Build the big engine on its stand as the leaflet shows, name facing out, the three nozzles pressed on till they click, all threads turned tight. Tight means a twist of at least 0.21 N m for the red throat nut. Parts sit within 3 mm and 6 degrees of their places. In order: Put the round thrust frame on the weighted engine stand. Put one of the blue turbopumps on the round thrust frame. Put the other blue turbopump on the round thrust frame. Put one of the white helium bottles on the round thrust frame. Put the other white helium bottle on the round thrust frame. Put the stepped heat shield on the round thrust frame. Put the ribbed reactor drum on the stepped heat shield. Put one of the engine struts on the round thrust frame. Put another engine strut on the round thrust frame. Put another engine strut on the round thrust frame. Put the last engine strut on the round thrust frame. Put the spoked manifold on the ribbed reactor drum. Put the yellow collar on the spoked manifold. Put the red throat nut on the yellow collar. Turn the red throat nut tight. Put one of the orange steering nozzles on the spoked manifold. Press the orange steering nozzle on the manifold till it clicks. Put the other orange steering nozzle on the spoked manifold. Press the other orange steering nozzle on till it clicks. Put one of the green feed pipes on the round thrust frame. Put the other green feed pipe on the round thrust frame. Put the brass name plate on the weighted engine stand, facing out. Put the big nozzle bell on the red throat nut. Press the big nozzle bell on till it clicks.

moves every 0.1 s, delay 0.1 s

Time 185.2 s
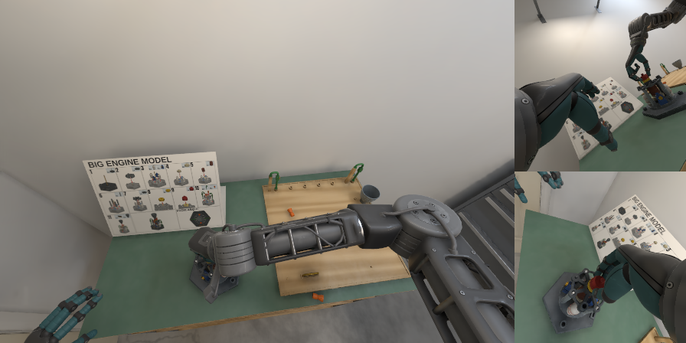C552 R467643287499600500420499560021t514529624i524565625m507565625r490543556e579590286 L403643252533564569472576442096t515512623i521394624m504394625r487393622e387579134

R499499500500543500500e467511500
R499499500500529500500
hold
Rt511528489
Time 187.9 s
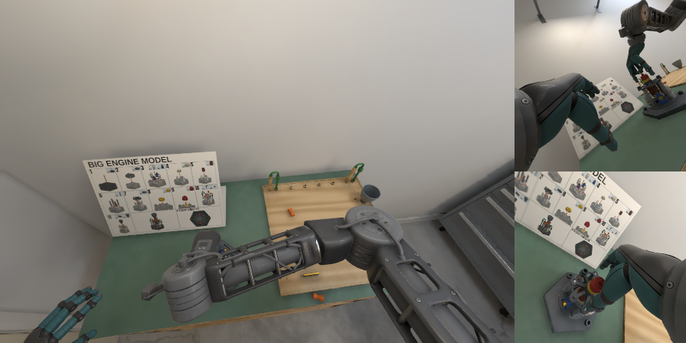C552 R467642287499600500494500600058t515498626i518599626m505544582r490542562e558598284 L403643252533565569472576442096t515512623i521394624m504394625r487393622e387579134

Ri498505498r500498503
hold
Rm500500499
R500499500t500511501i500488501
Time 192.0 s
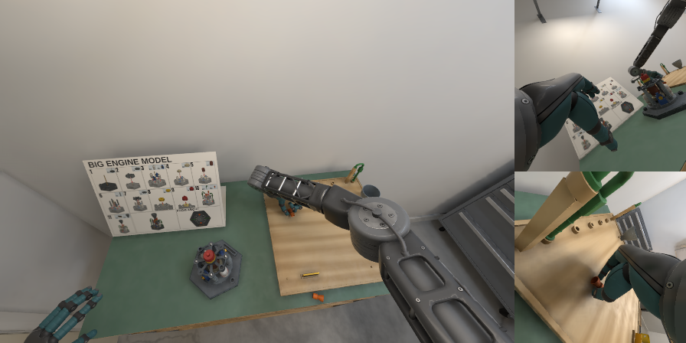C552 R535675338515591462593500537009t515529624i515564626m506543575r490540566e561593286 L403643252533564569472576442096t515512623i521394624m504394625r487393622e387579134

Rt500504500i501494500
Rt500505500i501493500
Rt500505500i501492499
R499500499t500502499i501494498
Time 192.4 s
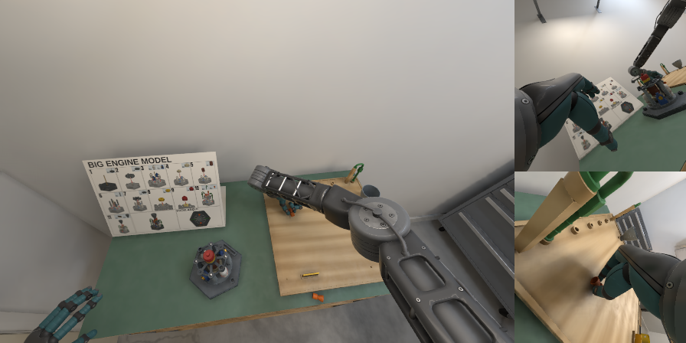C552 R535675338515591463593499537002t515534625i515559627m506543575r490540566e561593286 L403643252533564569472576442096t515512623i521394624m504394625r487393622e387579134

R499499499t501506498i502491497m500500498r500500498
R499497500t501511496i502488495m500500497r500500497
R499491499501499500500i501491496m500500497r500500497
R497484497502497501500t501508498i501495498m500500497r500500497
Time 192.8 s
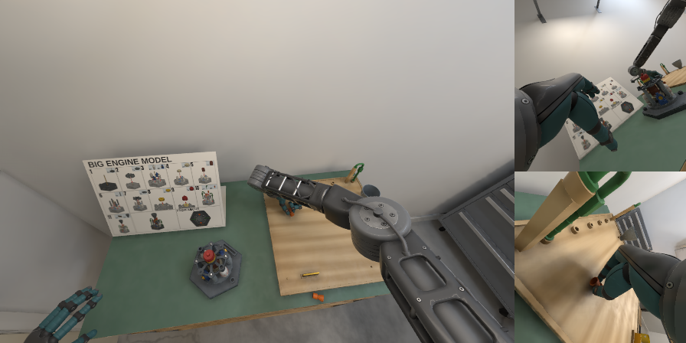C552 R535674338515591463593500537001t515533624i516556625m506543572r490540564e561593286 L403643252533564569472576442096t515512623i521394624m504394625r487393622e387579134

R492481494505495502500t501506498i501496499m500500497r500500497
R486482490509492504500m500500497r500500497e522481504
R481484485511489506500m500500497r500501498
R481487483512487507500i501493498m500500497
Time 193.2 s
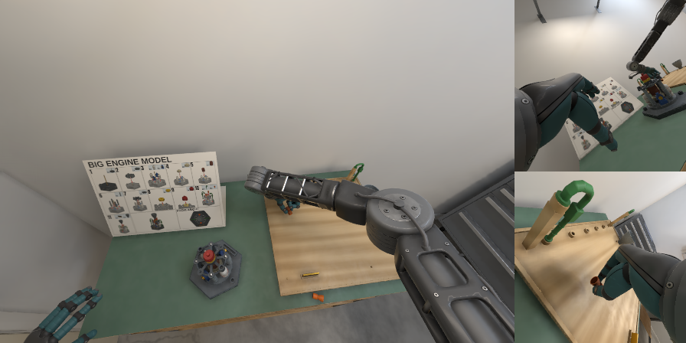C552 R530667335514595473589499545001t515534624i516558626m506544569r490540560e568587288 L403643252533564569472576442096t515512623i521394624m504394625r487393622e387579134

R480489483512487508500t501507498i501492497r500501499
R479489483512487509500t501508498i501491497m500501498r500501498
R479488483512486510500t501510497i501491497m500501498
R480489484512486510500t501511497i501490497m500500497r500501498
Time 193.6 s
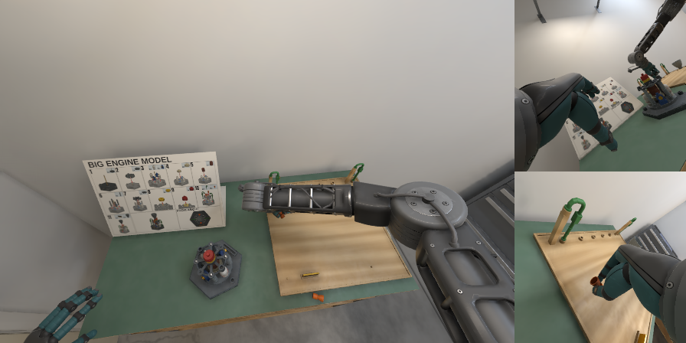C552 R522662329507599491580500560002t515534624i516557625m506544566r490542558e577582288 L403643252533564569472576442096t515512623i521394624m504394625r487393622e387579134

R481489484511487510500t501513496i502489496m500500498r500501498e516492498
R481490484510487511500t501511497i502491497m500500498e514492498
R481489485510487511500t501509497i502492497e513491498
R481490484509487512500t500506499i500496499m500500501e513496497
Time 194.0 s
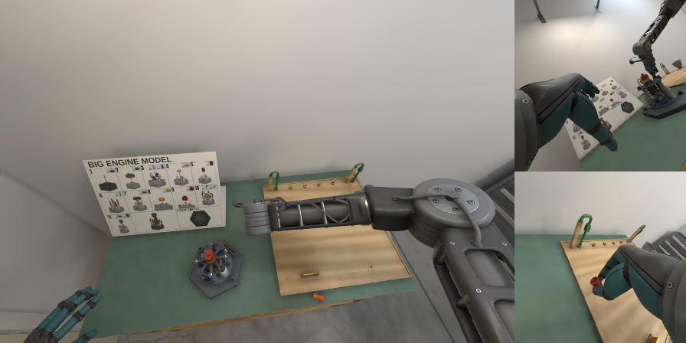C552 R514658324492599507567500575001t515534624i517557626m506545563r490543556e584579287 L403643252533564569472576442096t515512623i521394624m504394625r487393622e387579134

R481490484509487512500r500500501
R481490485509487513500m500500502r500499502
R481490485508487513500t501505498i501494498m500500502
R481490485507487513500
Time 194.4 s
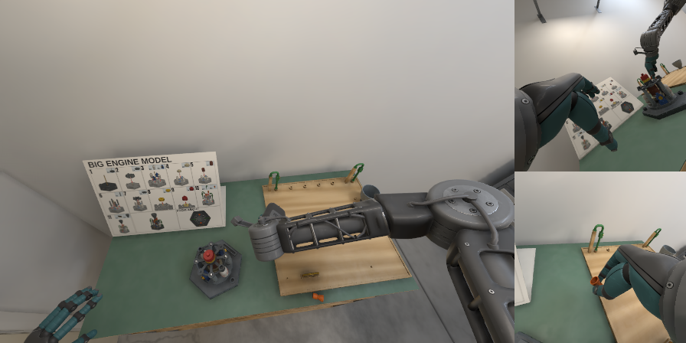C552 R505653318473595516552500585002t515534624i516558626m506545565r490542558e589578286 L403643252533564569472576442096t515512623i521394624m504394625r487393622e387579134

R481490485507486514500
R482490486506486514500e515502494
R482490486505487514500t501507498m500499501r500500501e515503494
R481490486505487515500t501506499e513504494
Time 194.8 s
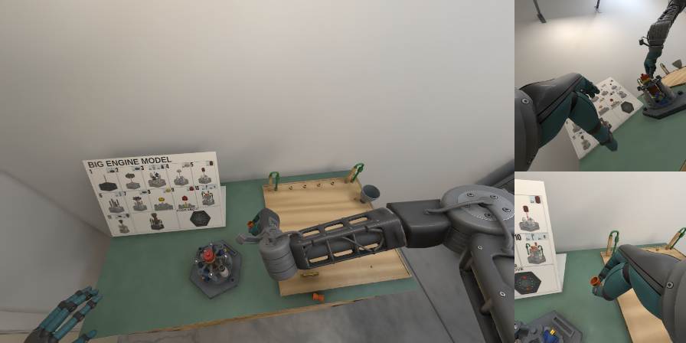C552 R497649312453587517535500594002t516534624i516557626m506545566r490542558e596579284 L403643252533564569472576442096t515512623i521394624m504394625r487393622e387579134

R481491486504487515500e515507493
R482491487504487515500t500506499e514507493
R481490487503487515500
R481491487502486516500t500507498
